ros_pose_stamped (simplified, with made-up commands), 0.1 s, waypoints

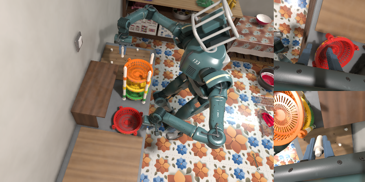R 507 -216 318, 8 18 -98, 93 -37 0, 19. L 460 278 128, 23 -7 -97, 92 -32 24, 40. Base. Camera 714 675 1219, -20 -52 -83, -96 25 8
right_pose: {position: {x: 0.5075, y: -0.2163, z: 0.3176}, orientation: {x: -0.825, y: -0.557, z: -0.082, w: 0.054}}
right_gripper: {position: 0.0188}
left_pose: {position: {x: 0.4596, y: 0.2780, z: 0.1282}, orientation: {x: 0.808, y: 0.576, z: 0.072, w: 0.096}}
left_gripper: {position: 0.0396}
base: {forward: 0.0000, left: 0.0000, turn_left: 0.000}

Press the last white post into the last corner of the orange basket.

right_pose: {position: {x: 0.4769, y: -0.1814, z: 0.3636}, orientation: {x: -0.823, y: -0.559, z: -0.083, w: 0.056}}
right_gripper: {position: 0.0000}
left_pose: {position: {x: 0.4595, y: 0.2781, z: 0.1285}, orientation: {x: 0.808, y: 0.576, z: 0.072, w: 0.096}}
base: {forward: -0.0003, left: 0.0001, turn_left: 0.000}
